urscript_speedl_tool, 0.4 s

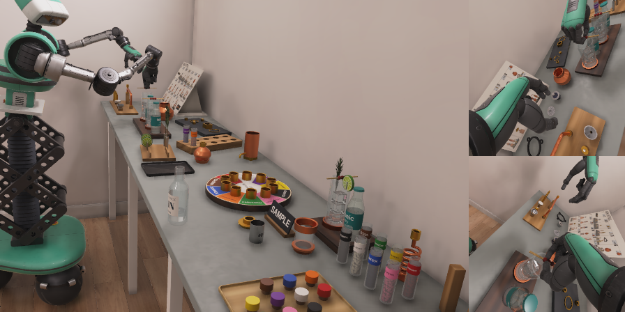R -416 386 2218, 0 100 0, -34 0 94, 0, tips 17 35 106, 19 55 108, 7 44 67, -10 41 60, -22 41 55. L -535 325 2459, 1 100 -1, -97 1 26, 52, tips 15 -13 124, 24 -80 125, 6 -80 125, -10 -40 66, -21 -39 59. Base. Camera 568, 2 30 95, 100 -7 0

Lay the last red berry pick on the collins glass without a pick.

speedl(in_tool([-0.001, -0.002, 0.043, -0.01, -0.06, 0.12]), a=5) # right
rq_move(255) # right
set_thumb([-0.001, -0.004, 0.003]) # right
set_index([-0.002, 0.004, 0.005]) # right
set_middle([0.000, 0.000, 0.000]) # right
set_ring([0.000, 0.000, 0.000]) # right
set_little([0.000, 0.000, 0.000]) # right
speedl(in_tool([0.000, 0.000, 0.000, 0.00, 0.00, 0.00]), a=5) # left
rq_move(117) # left
set_thumb([0.000, 0.000, 0.000]) # left
set_index([0.000, 0.000, 0.000]) # left
set_middle([0.000, 0.000, 0.000]) # left
set_ring([0.000, 0.000, 0.000]) # left
set_little([0.000, 0.000, 0.000]) # left
set_base([0.000, 0.000, 0.000])
